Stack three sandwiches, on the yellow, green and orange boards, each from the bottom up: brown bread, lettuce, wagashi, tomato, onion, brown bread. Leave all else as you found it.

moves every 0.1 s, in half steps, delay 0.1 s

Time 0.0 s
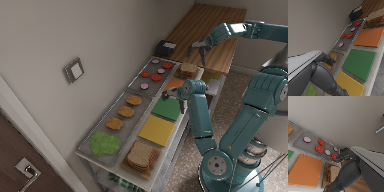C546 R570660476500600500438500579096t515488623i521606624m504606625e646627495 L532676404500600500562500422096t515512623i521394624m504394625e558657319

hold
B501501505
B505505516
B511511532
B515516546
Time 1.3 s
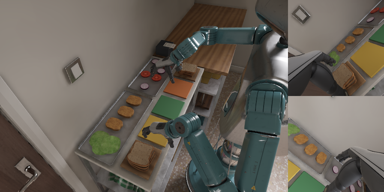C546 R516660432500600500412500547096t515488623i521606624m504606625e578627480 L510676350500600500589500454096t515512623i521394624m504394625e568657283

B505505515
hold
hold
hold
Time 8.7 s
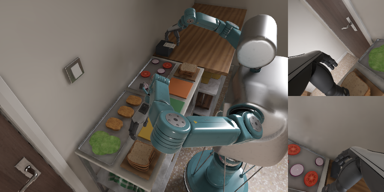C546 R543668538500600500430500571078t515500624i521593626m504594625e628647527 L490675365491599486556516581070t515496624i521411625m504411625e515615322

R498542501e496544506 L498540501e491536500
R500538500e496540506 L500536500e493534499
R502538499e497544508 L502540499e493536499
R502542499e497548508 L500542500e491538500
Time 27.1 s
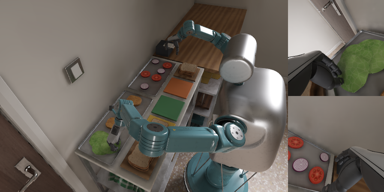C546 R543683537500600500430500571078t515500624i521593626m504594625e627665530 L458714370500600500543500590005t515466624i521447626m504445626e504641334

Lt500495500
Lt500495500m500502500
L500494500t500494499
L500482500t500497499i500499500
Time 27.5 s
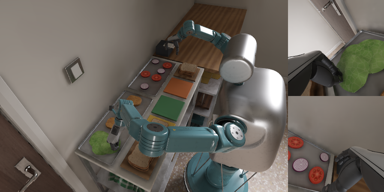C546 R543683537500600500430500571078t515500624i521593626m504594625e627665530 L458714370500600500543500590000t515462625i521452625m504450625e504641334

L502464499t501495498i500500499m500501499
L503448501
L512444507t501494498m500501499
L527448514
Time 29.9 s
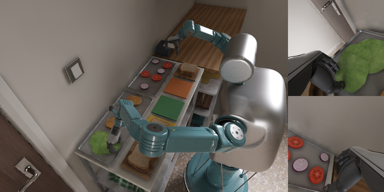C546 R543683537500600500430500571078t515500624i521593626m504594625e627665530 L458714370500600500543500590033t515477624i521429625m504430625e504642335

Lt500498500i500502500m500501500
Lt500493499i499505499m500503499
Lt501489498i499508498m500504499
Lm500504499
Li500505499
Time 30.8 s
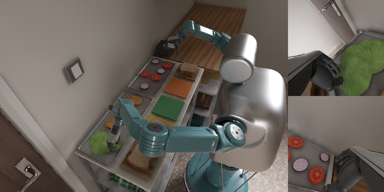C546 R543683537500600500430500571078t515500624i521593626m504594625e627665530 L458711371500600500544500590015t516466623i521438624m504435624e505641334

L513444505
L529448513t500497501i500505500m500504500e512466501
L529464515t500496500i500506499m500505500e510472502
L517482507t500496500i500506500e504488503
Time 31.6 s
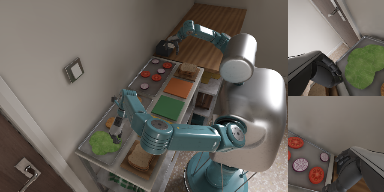C546 R543683537500600500430500571078t515500624i521593626m504594625e627665530 L463700373500600500543500590001t515462624i521447626m504445625e507635333

L500504500t500506500i500492499m500493500
L496514500t500512500i500488499m500486500
L491524500t500515500i500481501m500485500
L488530499i500487500m500489500
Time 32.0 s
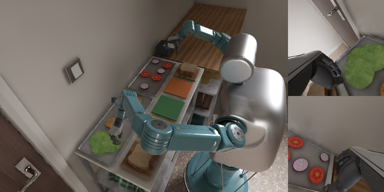C546 R543683537500600500430500571078t515500624i521593626m504594625e627665530 L462703373500600500543500590020t515471624i521437626m504435625e506636334

L487534500
L487536500
L488536499
L491530500
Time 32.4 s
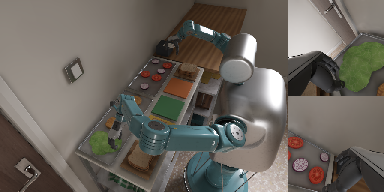C546 R543683537500600500430500571078t515500624i521593626m504594625e627665530 L459710373500600500543500590032t515476624i521430625m504429625e505640335

L496524500
L498520501
L500514500
hold
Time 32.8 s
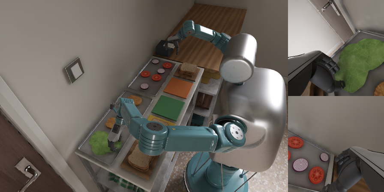C546 R543683537500600500430500571078t515500624i521593626m504594625e627665530 L459714373500600500543500590032t515476624i521430625m504429625e504642336

hold
Lt500497500i500501500m500502500
Lt500494500i500504500m500505500
hold
Lt500495500i500504500m500505500
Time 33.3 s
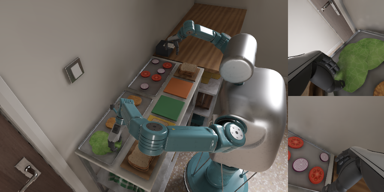C546 R543683537500600500430500571078t515500624i521593626m504594625e627665530 L459714373500600500543500590026t515473625i521432625m504432625e504642336

Lt500495500i500504500m500505500
Li500504500m500505500
Lt500495500i500504500m500505500
Lt500495500i500505500m500505500
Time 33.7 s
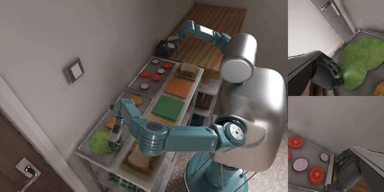C546 R543683537500600500430500571078t515500624i521593626m504594625e627665530 L459714373500600500543500590015t515468625i521437625m504438625e504642336

Lt500495500i500505500m500505500
Lt500495500i500505500m500505500
Lt500495500i500505500m500505500
Lt500494500i500505500m500505500
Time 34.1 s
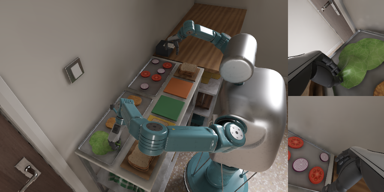C546 R543683537500600500430500571078t515500624i521593626m504594625e627665530 L459714372500600500543500590004t515463625i521442625m504444625e504642336

Lt500494500i500505500m500506500
Lt500492499i500506499m500506499
Lt500497499i500507499m500507499
Li500508498m500502498
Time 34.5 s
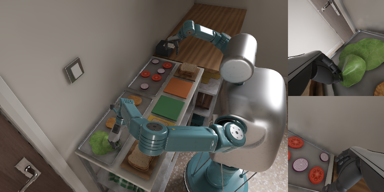C546 R543683537500600500430500571078t515500624i521593626m504594625e627665530 L459714372500600500543500590000t515461626i521445626m504447627e504642336

Lt500492497i500505498m500503498
Lt501486496i500506497m501504498
Lt501482495i499508497m501506498
L500502500
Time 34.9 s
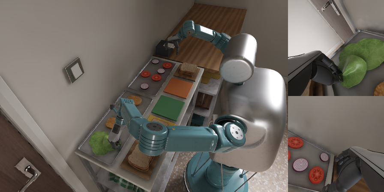C546 R543683537500600500430500571078t515500624i521593626m504594625e627665530 L459714373500600500543500590000t516461626i522446626m504449626e504642336

hold
Li499510496
hold
hold
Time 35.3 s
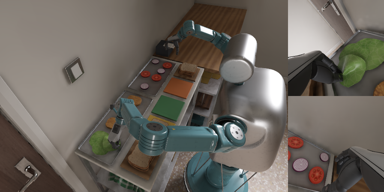C546 R543683537500600500430500571078t515500624i521593626m504594625e627665530 L459714373500600500543500590000t516460626i521446626m504449626e504642336

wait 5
L500492500
L500478500
L501456502e506474499
L506442504
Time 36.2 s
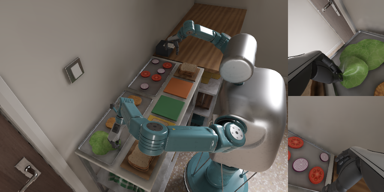C546 R543683537500600500430500571078t515500624i521593626m504594625e627665530 L459711373500600500543500590000t516460626i521446626m504449627e505640335

L520444508
L531456514
L525472510
hold
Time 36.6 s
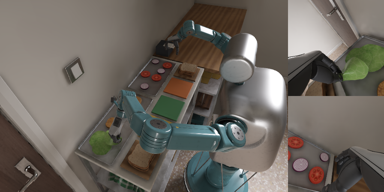C546 R543683537500600500430500571078t515500624i521593626m504594625e627665530 L462701374500600500544500590000t516460626i521446626m504449627e506635335

hold
hold
hold
L501500502
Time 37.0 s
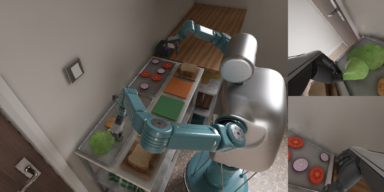C546 R543683537500600500430500571078t515500624i521593626m504594625e627665530 L464700375500600500543500590000t516460626i521446626m504449627e506635334

hold
hold
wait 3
L518484505500504500500
L538470510500510500500
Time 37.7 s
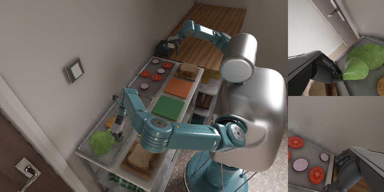C546 R543683537500600500430500571078t515500624i521593626m504594625e627665530 L464700375500600500544500590000t516460626i521446626m504449627e507634334

L566470517500518500500
L587484524500526500500e514474489
L600494527500532500500e514474493
L605500529499536498500
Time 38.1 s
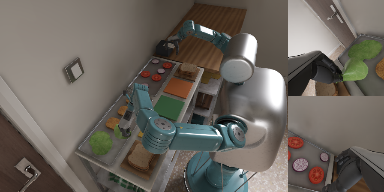C546 R543683537500600500430500571078t515500624i521593626m504594625e627665530 L479695379499600500557500582000t516460626i521446626m504449627e510629331

L606500531499536498500
L606502531499536498500
L601506529499532498500
L590512525499524498500
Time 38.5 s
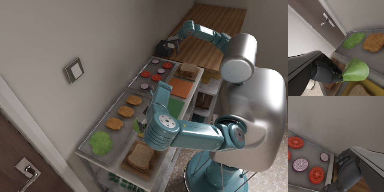C546 R543683537500600500430500571078t515500624i521593626m504594625e627665530 L501695385499600499576501565000t516460626i521446626m504449626e511625335

L568518520501516497500e501490538
L545522514501510497500e500494531
L523514506
hold
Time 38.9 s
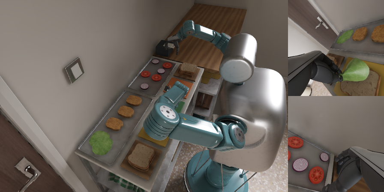C546 R543683537500600500430500571078t515500624i521593626m504594625e627665530 L513699389500600500582500557000t516460626i521446626m504449626e511624341

hold
L498500501500500500500
hold
Lt500490497i499506498m500501499
Lt499511501i500487502m499483502
Lt499534500i500468501m499464501
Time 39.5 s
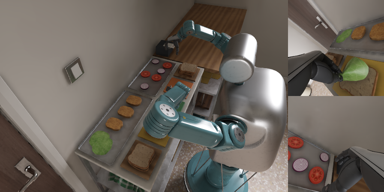C546 R543683537500600500430500571078t515500624i521593626m504594625e627665530 L514699389500600500582500557000t516460626i521445626m504448627e511624341

Lt500540499i500464500m500462499
Lt500532498i500473498
Li500485497m501486497
hold
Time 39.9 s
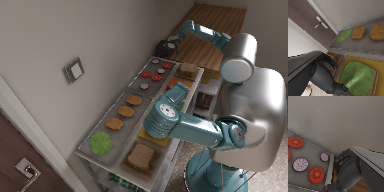C546 R543683537500600500430500571078t515500624i521593626m504594625e627665530 L514699389500600500582500557075t515499625i521409627m504409626e511624341

Lm500496499
hold
hold
L500498500
L500494500
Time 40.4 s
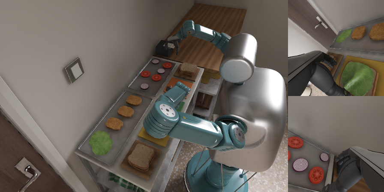C546 R543683537500600500430500571078t515500624i521593626m504594625e627665530 L514699389500600500582500557084t515502625i521404625m504404625e511624341

L490482507500498500500e511484499
L475466521500494500500e521466506
L453468541500488500500e513476522
L431488558500482500500e498500546
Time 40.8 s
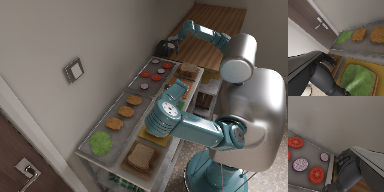C546 R543683537500600500430500571078t515500624i521593626m504594625e627665530 L510694392500600500581500559084t515502625i521404625m504404625e513620343

L415508568500474500500e488520566
L410516571500470500500e488528575
L413516572501468502500
L413518572501466502500
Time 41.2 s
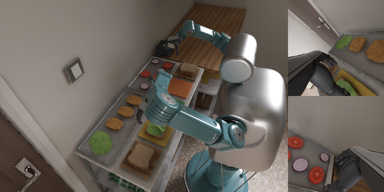C546 R543683537500600500430500571078t515500624i521593626m504594625e627665530 L493695405501600499568500573084t515502625i521404625m504404625e511625358

L413518572501468502500
L415518568501472502500
L422520563501476502500
L431526556502482504500
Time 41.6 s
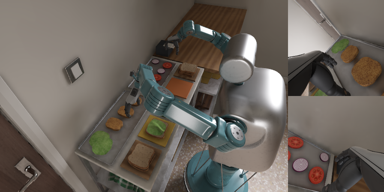C546 R543683537500600500430500571078t515500624i521593626m504594625e627665530 L475698420501600499550500586084t515502625i521404625m504404625e512637378

L448528543499488503500
L473518522
hold
hold
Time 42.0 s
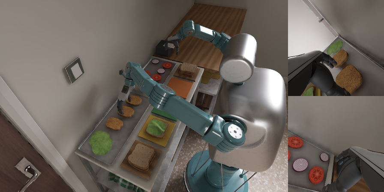C546 R543683538500600500430500571078t515500624i521593626m504594625e627665530 L466702427501600499544501590084t515502625i521404625m504404625e515646388

L500502500501500502500
L499502503
hold
hold
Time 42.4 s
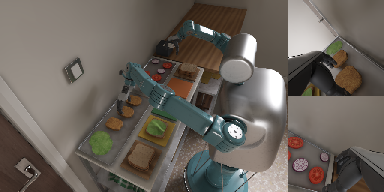C546 R543683537500600500430500571078t515500624i521593626m504594625e627665530 L466703427500600499544501590084t515502625i521404625m504404625e515646388

L500516500500502500500t500501499i500499500m500499500e493514490
L500530500500506500500e487524486
L499542498502506499500t500501500
L499542498502506499500
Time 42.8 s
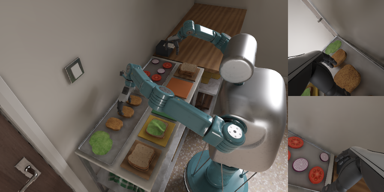C546 R543683537500600500430500571078t515500624i521593626m504594625e627665530 L466707427500600500546500589085t515503624i521403625m504403625e513650386

L500538500500504500500
L500528500
L500516500
hold
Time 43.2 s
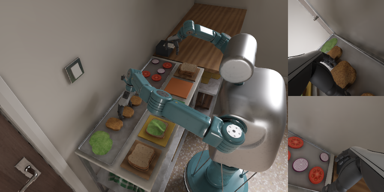C546 R543683537500600500430500571078t515500624i521593626m504594625e627665530 L466714427500600500548500588086t515503625i521403625m504403625e512653386

hold
hold
Lt500495500i500507500m500506500
Lt500490500i500512500m500512500
Lt500489500i500512500m500512500
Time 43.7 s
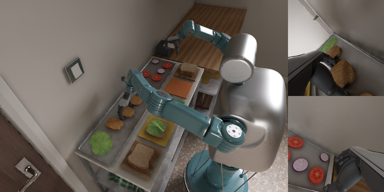C546 R543683537500600500430500571078t515500624i521593626m504594625e627665530 L466714427500600500548500588075t515499625i521409625m504408625e512653386

Lt500491499i500506500m500505500
Lt500501500i500505500m500505500
L500500500t500497500m500502500
L500496500t500495501
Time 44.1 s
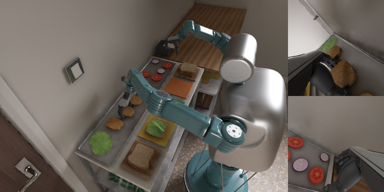C546 R543683537500600500430500571078t515500624i521593626m504594625e627665530 L466714427500600500548500588071t515500624i521414625m504413625e512653386

L500486500m500501500
L502474499
L505462496
L513460489m500502500
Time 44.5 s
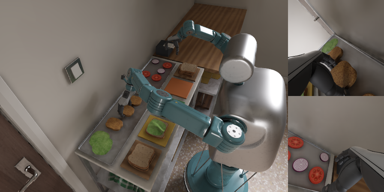C546 R543683537500600500430500571078t515500624i521593626m504594625e627665530 L467709427500600500548500588070t515498625i521414625m504412625e512650385

L525464483
L525474483
L515486490
hold
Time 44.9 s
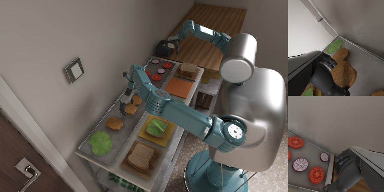C546 R543683537500600500430500571078t515500624i521593626m504594625e627665530 L471704424500600500548500588070t515498625i521414625m504412625e510645380

hold
hold
R494514492497514499500 L520500486500506500500e494480478
R490530485495526498500 L543498470500512500500
R489534483495534498500 L564496453500518500500
